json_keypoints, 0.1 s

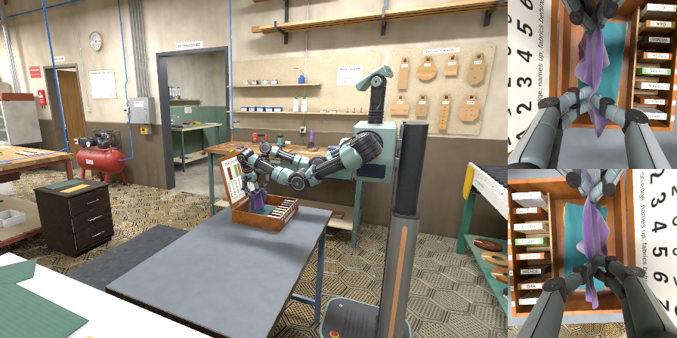R 641 -33 956, 1 32 -95, 100 -1 0, 0, tips 0 -5 147, 12 9 148, -12 8 148. L 643 83 955, 0 -30 -95, -100 1 0, 0, tips 0 5 143, 12 -7 145, -12 -6 145. Base. Camera 14 1407 1458, 41 -88 -24, -91 -42 0
{"right": {"points": [640.3, -71.6, 1069.5, 631.0, -33.0, 955.8, 651.0, -33.2, 955.9], "thumb": [0.0, -4.6, 146.9], "index": [11.5, 9.2, 148.2], "middle": [-11.5, 7.6, 147.7]}, "left": {"points": [642.7, 118.7, 1069.5, 632.7, 83.2, 954.8, 652.7, 83.0, 954.9], "thumb": [0.0, 5.5, 143.0], "index": [11.5, -6.9, 145.3], "middle": [-11.5, -5.9, 145.1]}, "base": [0.0, 0.0, 0.000]}

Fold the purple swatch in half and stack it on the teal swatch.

{"right": {"points": [640.1, -74.7, 1069.1, 630.8, -36.5, 955.3, 650.8, -36.7, 955.4], "thumb": [0.0, 1.9, 144.0], "index": [11.5, 2.6, 145.8], "middle": [-11.5, 1.8, 145.5]}, "left": {"points": [642.8, 120.3, 1069.7, 632.8, 84.9, 955.0, 652.8, 84.8, 955.0], "thumb": [0.0, -1.7, 139.7], "index": [11.5, 0.3, 142.0], "middle": [-11.5, 0.4, 142.2]}, "base": [0.1, 0.2, 0.000]}
